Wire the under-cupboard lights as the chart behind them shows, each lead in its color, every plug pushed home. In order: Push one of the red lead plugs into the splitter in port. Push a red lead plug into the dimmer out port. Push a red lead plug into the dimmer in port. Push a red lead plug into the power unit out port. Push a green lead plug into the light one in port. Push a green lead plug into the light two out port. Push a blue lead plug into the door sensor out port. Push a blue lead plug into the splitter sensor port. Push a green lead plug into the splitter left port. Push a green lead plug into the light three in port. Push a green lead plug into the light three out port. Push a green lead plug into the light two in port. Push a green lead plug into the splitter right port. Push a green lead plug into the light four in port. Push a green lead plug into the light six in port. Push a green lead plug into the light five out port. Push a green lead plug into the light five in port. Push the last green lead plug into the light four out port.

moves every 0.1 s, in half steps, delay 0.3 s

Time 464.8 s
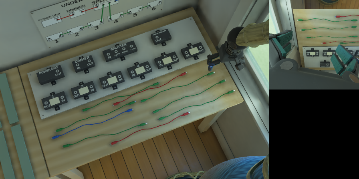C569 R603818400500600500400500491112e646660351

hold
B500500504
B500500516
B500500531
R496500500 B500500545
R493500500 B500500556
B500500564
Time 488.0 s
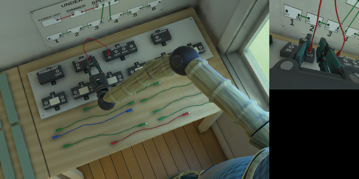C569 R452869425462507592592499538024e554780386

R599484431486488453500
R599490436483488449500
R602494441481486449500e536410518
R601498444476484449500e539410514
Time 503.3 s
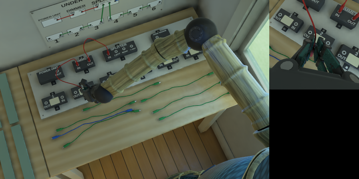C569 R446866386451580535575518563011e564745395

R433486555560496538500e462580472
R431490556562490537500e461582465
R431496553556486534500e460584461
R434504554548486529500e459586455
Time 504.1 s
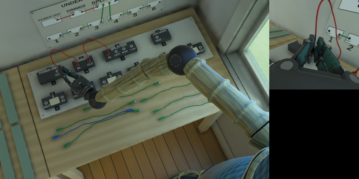C569 R417861410423505563563503577011e551776385

R485514514
hold
hold
hold
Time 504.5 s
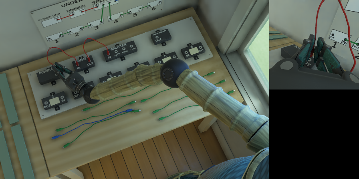C569 R409865417421498561561500579011e546788377

R500508500
R498516501
R499520498
R502520499
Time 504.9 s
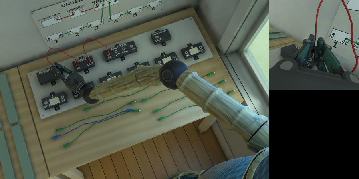C569 R408866417421498561561500579011e545789376

R501522497
R501526497
R501526497
hold
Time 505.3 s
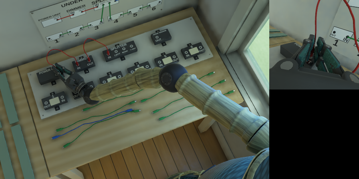C569 R408869417421497561561500579011e545792374

R499510498
R499504498
R501502497
hold
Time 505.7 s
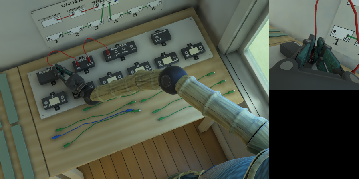C569 R408870417421496561561500579011e544795373

R501502497
hold
R501502497499500498513
hold
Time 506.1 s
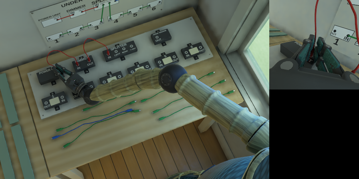C569 R408870417421497561561500579011e544793373

hold
hold
hold
R502498499
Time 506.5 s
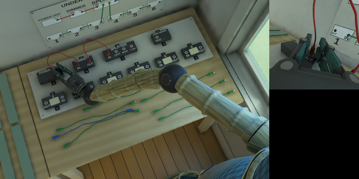C569 R408870417421498561561500579024e544793373

R503500498
R512500493
R517498485
R517486482
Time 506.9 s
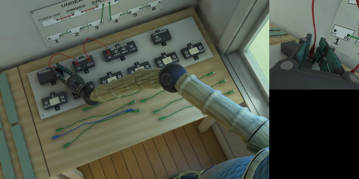C569 R408870417421498561561500579024e545793374

R518476475497500499500
R531470451488506491500
R546468426475512482500
R543474413463520473500e531440540
